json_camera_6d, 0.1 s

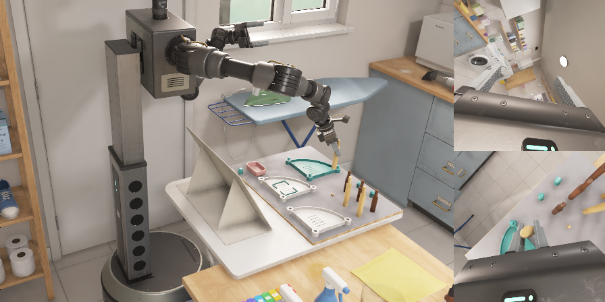R 448 3 2026, 46 78 42, -2 48 -88, 19. L 163 -520 2218, 96 -4 -27, -25 -52 -82, 110. Base. Camera 2010, 4 -87 -48
{"right": {"position": [0.448, 0.003, 2.026], "rotation": [0.889, -0.393, -0.236, -0.020, 0.483, -0.875], "gripper": 0.019}, "left": {"position": [0.163, -0.520, 2.218], "rotation": [0.111, -0.854, 0.508, -0.248, -0.519, -0.818], "gripper": 0.110}, "base": [0.000, 0.000, 0.000]}

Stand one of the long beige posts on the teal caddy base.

{"right": {"position": [0.455, -0.015, 2.063], "rotation": [0.887, -0.426, -0.177, 0.059, 0.485, -0.873], "gripper": 0.000}, "left": {"position": [0.163, -0.520, 2.218], "rotation": [0.111, -0.854, 0.508, -0.248, -0.518, -0.818], "gripper": 0.110}, "base": [0.000, 0.000, 0.000]}
